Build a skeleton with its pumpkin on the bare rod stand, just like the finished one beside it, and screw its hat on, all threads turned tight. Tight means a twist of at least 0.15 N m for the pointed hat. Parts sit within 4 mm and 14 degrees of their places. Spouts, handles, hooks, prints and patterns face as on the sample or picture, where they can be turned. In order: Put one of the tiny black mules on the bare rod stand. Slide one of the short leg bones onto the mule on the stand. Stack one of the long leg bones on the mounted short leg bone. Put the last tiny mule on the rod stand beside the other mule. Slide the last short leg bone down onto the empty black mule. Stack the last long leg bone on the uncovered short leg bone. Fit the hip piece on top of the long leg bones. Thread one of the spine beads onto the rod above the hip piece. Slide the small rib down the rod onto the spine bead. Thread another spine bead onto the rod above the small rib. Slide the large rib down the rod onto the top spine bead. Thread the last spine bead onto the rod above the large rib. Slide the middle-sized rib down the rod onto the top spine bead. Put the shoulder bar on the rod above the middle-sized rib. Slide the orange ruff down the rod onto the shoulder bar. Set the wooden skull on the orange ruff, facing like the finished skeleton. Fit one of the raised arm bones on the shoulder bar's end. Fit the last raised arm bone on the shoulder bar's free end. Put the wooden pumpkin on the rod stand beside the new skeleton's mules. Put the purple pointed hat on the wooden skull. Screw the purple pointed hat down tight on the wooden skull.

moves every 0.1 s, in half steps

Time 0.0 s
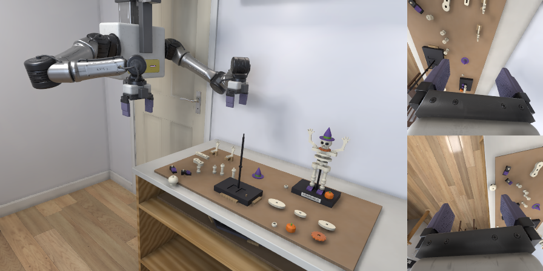C518 R438565502500600500566500575094e357529493 L540564559500600500566500575094e526548634

hold
R500496500 L500496500
R500490500e500490500 L500490500e500490500
R500478500e500478500 L500478500e500478500
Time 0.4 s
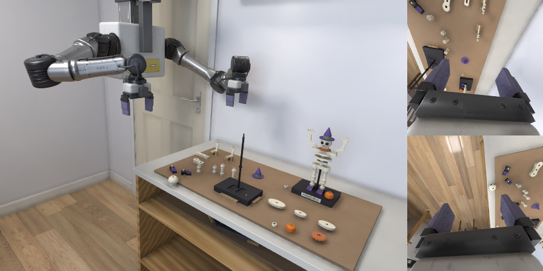C518 R438564502500600500566500575094e357528493 L540563559500600500566500575094e526547634

R500468500e500466500 L500468500e500466500
R500460500e500460500 L500460500e500460500
R500452500e500456500 L500452500e500454498
R500446500e502454500 L500446500e502452498
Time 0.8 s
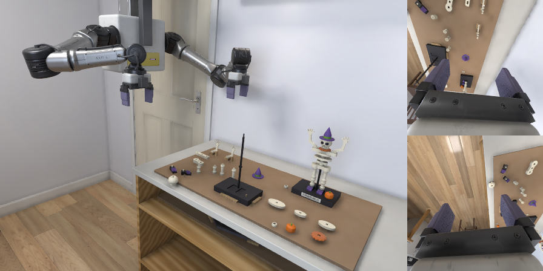C518 R438554502500600500566500575094e358520493 L540553559500600500566500575094e526539634

R500450500e500456500 L500452500e502454498
R500458500e500458500 L500458500e500458500
R500460500e500458500 L500460500e500458500
R500458498e500458500 L500458500e500458500
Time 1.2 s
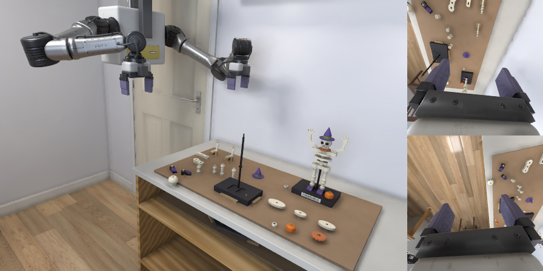C518 R438544502500600500566500575094e358510493 L540543559500600500566500575094e526529634

R500460498e500458500 L500460500e500460500
R500460500e500460500 L500460500e500460500
R500462502e500460500 L500462500e500460500
R500460500e500460500 L502460500e500460500
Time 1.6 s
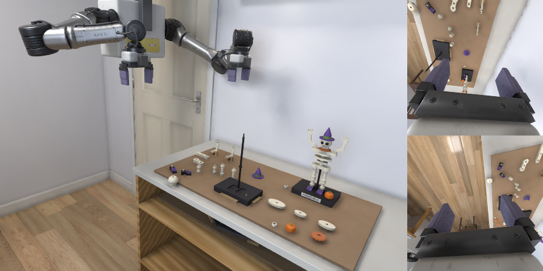C518 R438536502500600500566500575094e358501492 L540535559500600500566500575094e526520634

R500462500e500460500 L500462500e500462500
R500460500e500460500 L500460500e500462500
R500460500e500462500 L500460500e500462500
R500464500e500464500 L500464500e500462500
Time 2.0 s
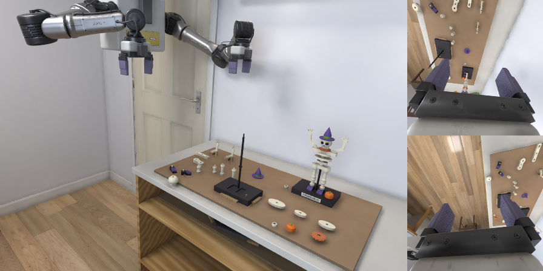C518 R438527502500600500566500575094e358492492 L540526559500600500566500575094e526512634

R500464500e500462500 L500464500e500462500
R500462500e500462500 L500462500e500462500
R500462500e500462500 L500462500e500462500
R500464500e500462500 L500464500e500462500
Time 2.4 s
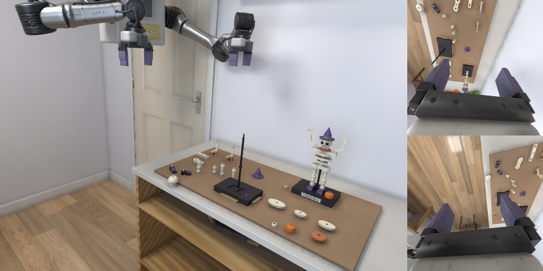C518 R438519502500600500566500575094e358484492 L540518559500600500566500575094e526503634

R500466500e500462500 L500466500e498464500
R500472500e498464502 L500472500e498466502
R500482500e498476502 L500482500e498476502
R500492500
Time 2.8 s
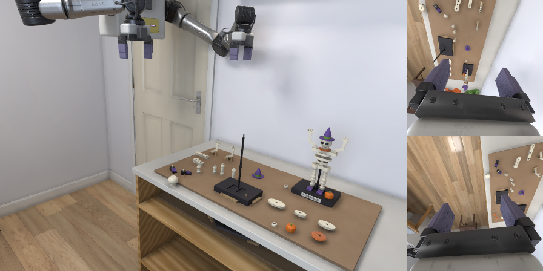C518 R438513502500600500566500575094e357477493 L540513559500600500566500575094e526496634

hold
hold
L500496500
hold
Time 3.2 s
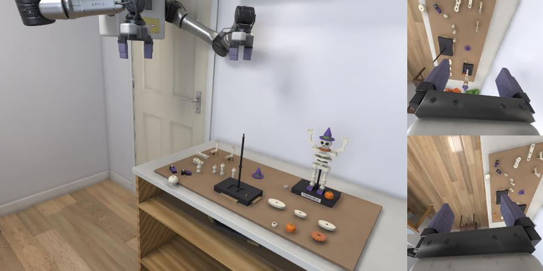C518 R438513502500600500566500575094e357477493 L540513559500600500566500575094e526496634

hold
B501500497
B502500493
B503500487
B504500482
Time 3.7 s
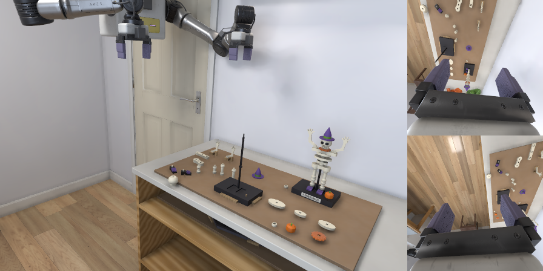C518 R437513502500600500567500574094e355477493 L540512557500600500567500574094e526496631

B506500476
B508500471
B509501466
B511501461
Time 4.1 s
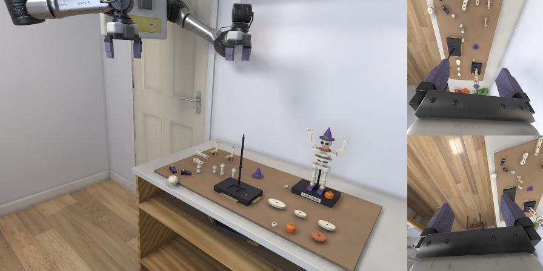C518 R428513497500600500573500569094e346477496 L536512545500600500572500569094e528496618

B513501457
B515502452
B517503447
B518504443
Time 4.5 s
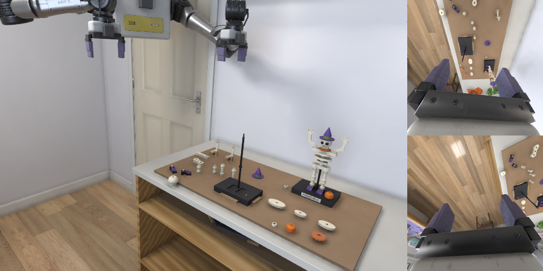C518 R412513491500600500582500557094e332477502 L526512521500600500582500557094e530496597

B520505440
B523507436
B525509432
B526511429
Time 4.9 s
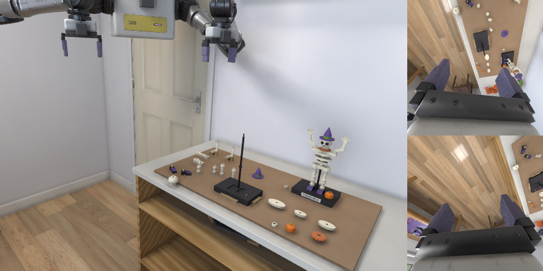C518 R394513487500600500592500540094e317477513 L511512494500600500592500540094e530496568

B527513426
B528515423
B529518421
B530521419
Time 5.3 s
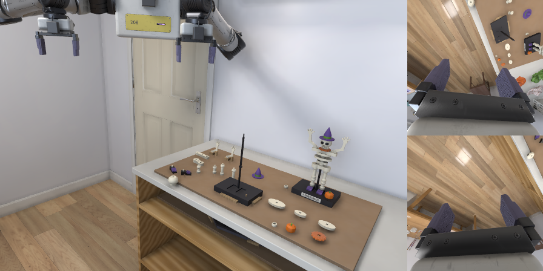C518 R374513487500600500598500517094e305477530 L490512468500600500598500517094e525496535

B530524418
B529527416
B527529415
B526531414
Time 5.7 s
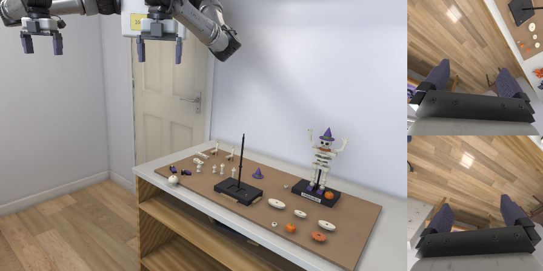C518 R358513494500600500600500492094e302477553 L465512446500600500600500492094e516496502

B525532414
B522534414
B519536414
B517536415
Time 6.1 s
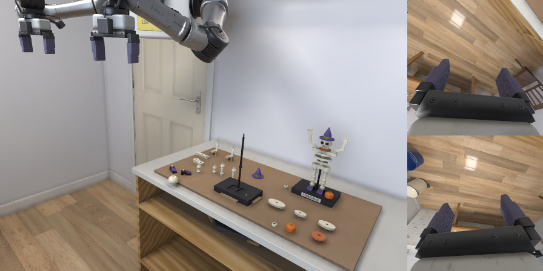C518 R347513506500600500595500469094e308477580 L440512435500600500595500469094e501496475

B515536416
B511536418
B508535419
B507534421
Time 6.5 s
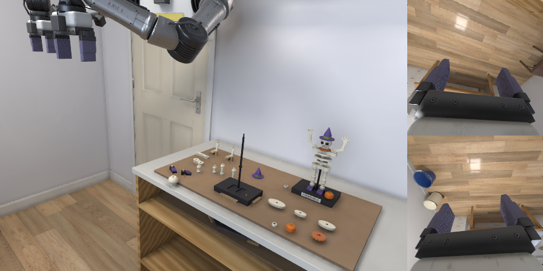C518 R343513527500600500583500444094e323477606 L412513432500600500583500444094e484496456

B504532423
B501530427
B500528429
B499526432
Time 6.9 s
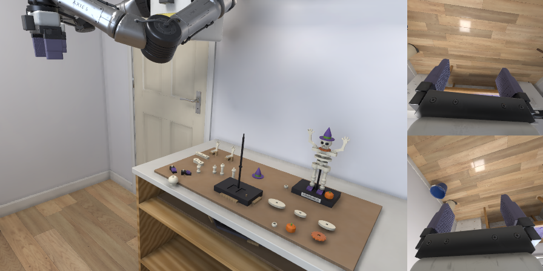C518 R344513545500600500570500428094e344477629 L393513439500600500570500428094e466496447

B498524436
B497521440
B496519443
B496517447
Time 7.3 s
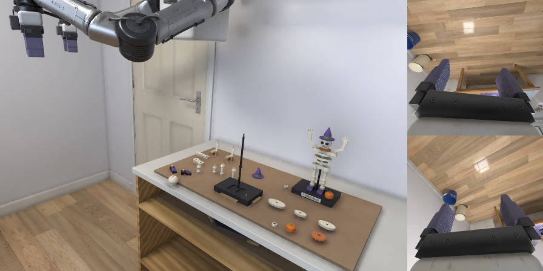C518 R350513564500600500555500416094e364477647 L377512450500600500555500416094e451496445

B495514452
B495512457
B497510462
B497509466
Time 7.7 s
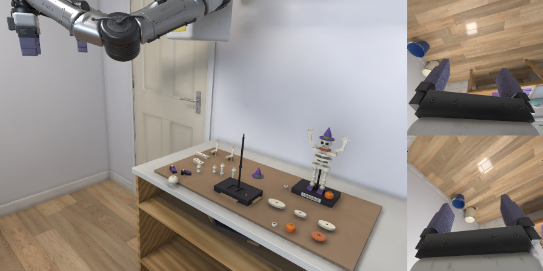C518 R357513581500600500541500409094e381477658 L366512464500600500541500409094e440496447

B496507471
B497505476
B498504482
B499503487
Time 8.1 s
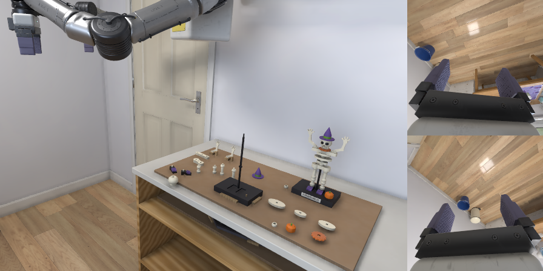C518 R361513589500600500534500406094e391477665 L362512472500600500534500406094e434496449

B499502493
hold
hold
hold
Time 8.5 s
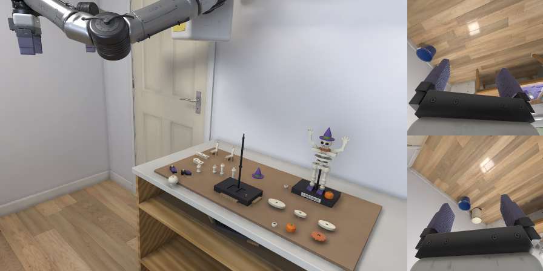C518 R362513591500600500533500406094e393477665 L361512473500600500533500406094e433496449

hold
L513512507e509502489
L526526513502500498500e518504478
L545546521503500494500e529508469
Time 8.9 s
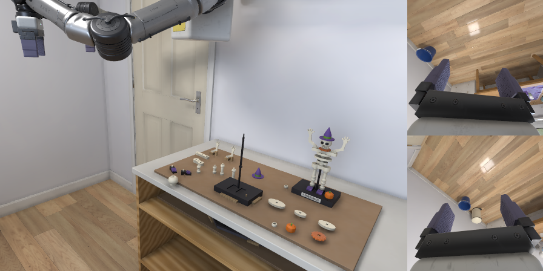C518 R362513591500600500533500406094e393477665 L364515475501600500533500406094e435497447

L557558528503498492500e534506462
L566566531505498489500e536502460
L570570532507498487500e532498462
L572572534506498485500e528498467
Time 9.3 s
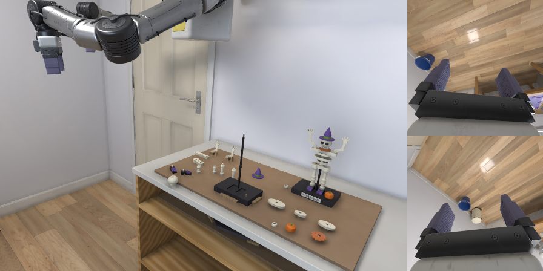C518 R362513591500600500533500406094e393477665 L377529481508600504534501406094e443498439

L572572534506498483463e528514481
L570572534508498483500e532534496
L571572536508498483500
L573570536508498483500
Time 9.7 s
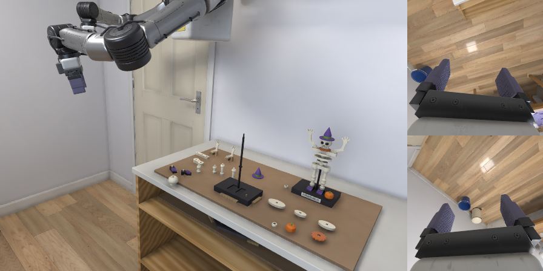C518 R362513591500600500533500406094e393477665 L393545489520598509536501407089e449504437

L572570534506498483500
L572570534506498483500
L570570534508498481500
L570570534508498481500
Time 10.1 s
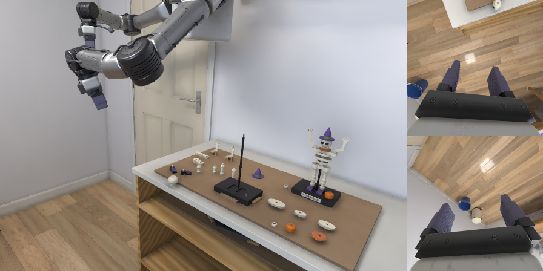C518 R362513591500600500533500406094e393477665 L408560497533593514537501407057e457513439

L570570534508498481500
L572570534508498481500
L570568534508496481500
L571568536508496481500
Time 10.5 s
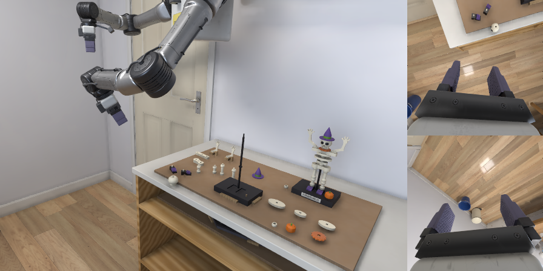C518 R362513591500600500533500406094e393477665 L422574503544588520539501408057e465522443

L571570536508498483500
L570570534508498483500e529530521
L570568532508498483500
L570568532506498483500
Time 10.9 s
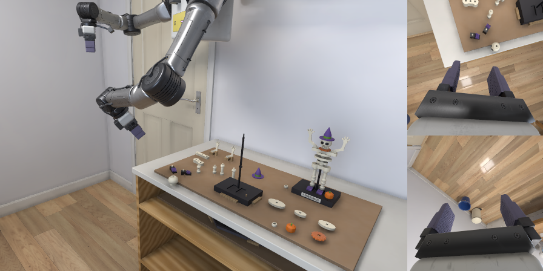C518 R362513591500600500533500406094e393477665 L439591512556578527541501409057e472529448

L571568536506498483500
L570568534506498485500
L570568532506498485500
L570570534505498487500
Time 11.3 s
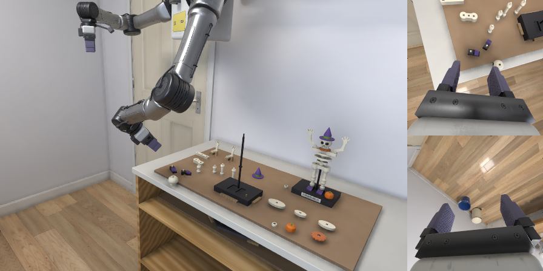C518 R362513591500600500533500406094e393477665 L453604519564571531543501410057e478536456

L568570535505498489500
L564564531505498489500
L557558528503498492500
L545546521501500494500
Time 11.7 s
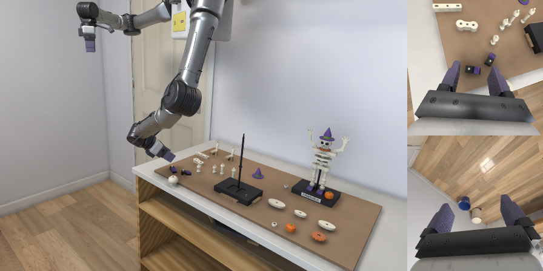C518 R362513591500600500533500406094e393477665 L467618526569563534544500410057e484542466

L530530515502500496500
L513514507
L504504502
hold
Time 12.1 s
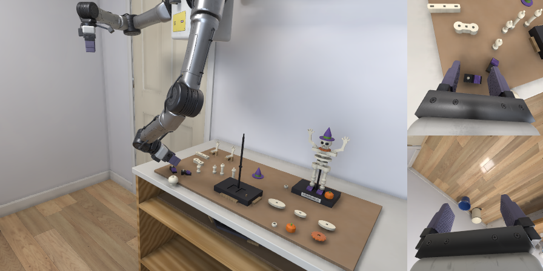C518 R362513591500600500533500406094e393477665 L473624529571561535544500410057e485543469

hold
L498512500
L498524498
L498528500
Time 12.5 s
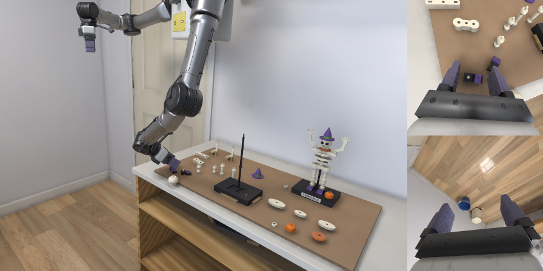C518 R362513591500600500533500406094e393477665 L473627528571561535544500410057e484543471

L500528500
L500524500
L500518500
hold
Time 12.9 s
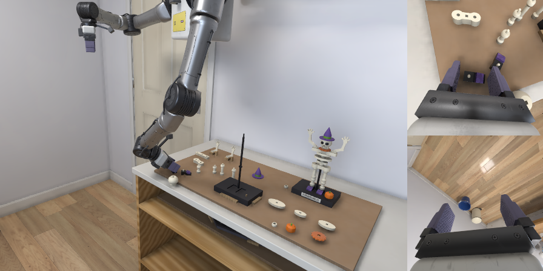C518 R362513591500600500533500406094e393477665 L473632528571561535544500410057e483544475

hold
L500500500500500502460
L500500500500500502460
L500500500500500500460
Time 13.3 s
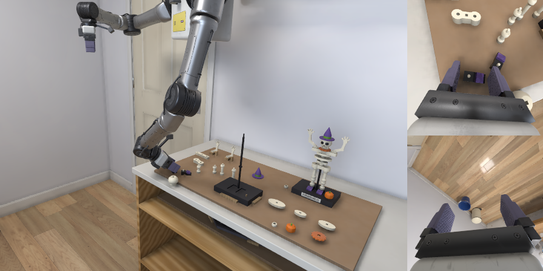C518 R362513591500600500533500406094e393477665 L473632528570562535544500410057e483544475

hold
L500500500500500500460
L500500500500500500460
L500500500500500500490
L500500500500500500490
L500500500500500500490
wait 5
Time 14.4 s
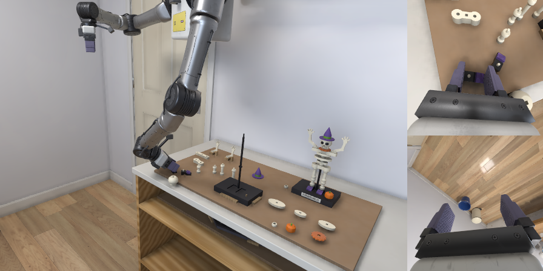C518 R362513591500600500533500406094e393477665 L473632528571562535544500410040e483544475

L500484500500502500500
L504466498500504500500
L521458486500510500500e511490454
L537460474500516500500
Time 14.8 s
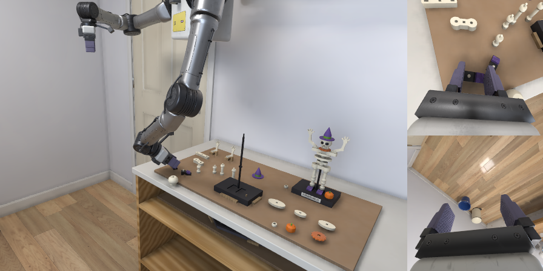C518 R362513591500600500533500406094e393477665 L475626527572562532541500409040e485543470

L556466461500524498500
L569472454500532498500
L573480451500536498500
L567486452500536500500
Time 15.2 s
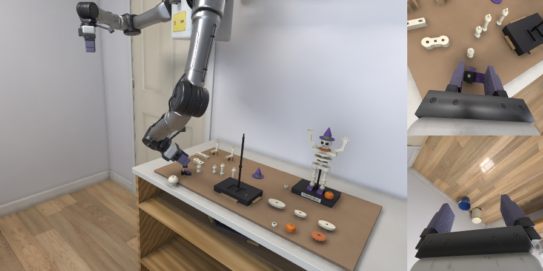C518 R362513591500600500533500406094e393477665 L487620519576562518523500403040e490540459

L562490457502536500500
L562492457500538498500
L560494459500538498500
L558494459500536500500
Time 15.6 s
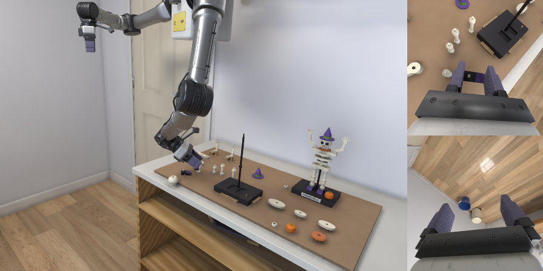C518 R362513591500600500533500406094e393477665 L500618510579561496495500400040e494538455

L558496457500536500500
L558500457500536500500e507494487
L558502459500536500500
L558504457500536500500
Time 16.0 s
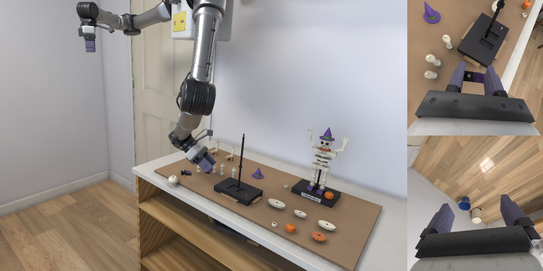C518 R362513591500600500533500406094e393477665 L515618500574562473465500406040e496537451

L565506454500536500500
L567510452500534500500
L569518452500532500500
L563526455500528500500
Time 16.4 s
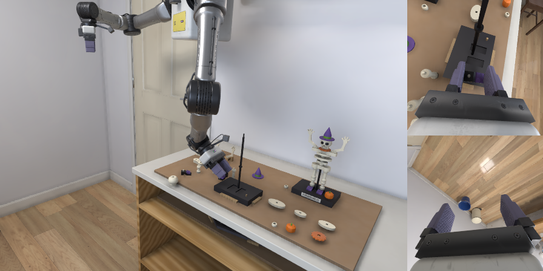C518 R362513591500600500533500406094e393477665 L529621489564562455442501419040e501537450

L546528465500520500500
L526524477500510500500
L509516491
hold
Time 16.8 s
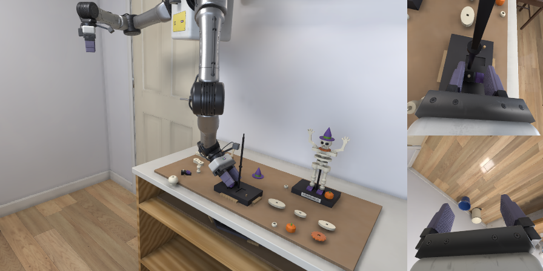C518 R362513591500600500533500406094e393477665 L536626484560562449434500425040e504537452

hold
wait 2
L502502500
L502506500
L500508502
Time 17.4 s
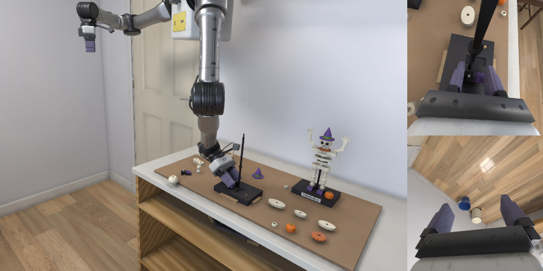C518 R362513591500600500533500406094e393477665 L536626484560562449435500424040e504538452

L500510502
L500508500
hold
hold
L500500500500500500511
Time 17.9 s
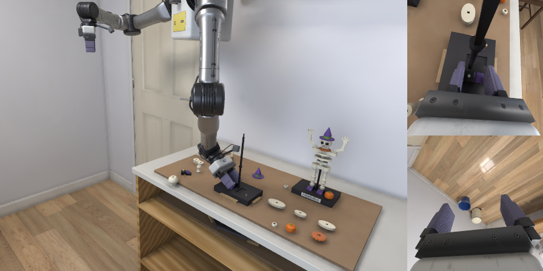C518 R362513591500600500533500406094e393477665 L537628484560562449435501424040e505538453

hold
hold
hold
L496498502
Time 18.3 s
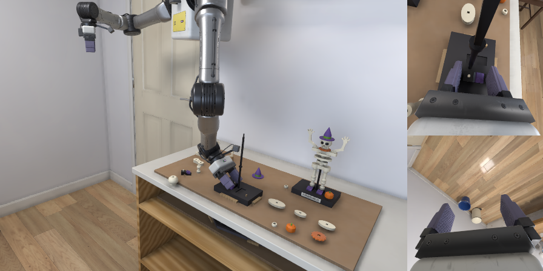C518 R362513591500600500533500406094e393477665 L537628484560562449435500424051e505538453

L487488512
L473478525500498500500e480500498
L456472541500488500500e474500499
L444470555500478500482e474502503
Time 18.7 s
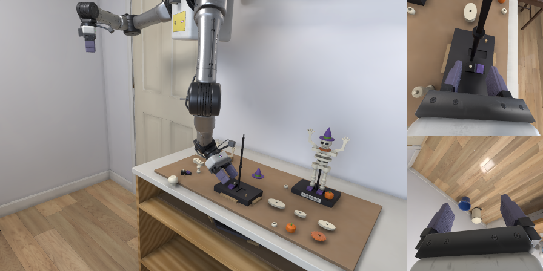C518 R362513591500600500533500406094e393477665 L531624489562562451437500422051e501538453

L439474563500472500500
L441478567500466500500
L447480566500464500500
L453486568500464500500
